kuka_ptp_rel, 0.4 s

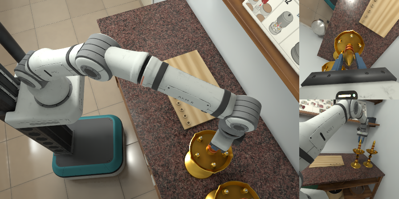R joints 27 49 51 0 80 12, 679 -320 340, 0 0 -100, 64 77 0, 38. Torso joints 605. Base. Camera 456 -515 1060, 2 45 -89, 100 -8 -2

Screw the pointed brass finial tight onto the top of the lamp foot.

PTP_REL {A1 0.02, A2 -0.11, A3 0.14, A4 -0.03, A5 -0.03, A6 -47.34}
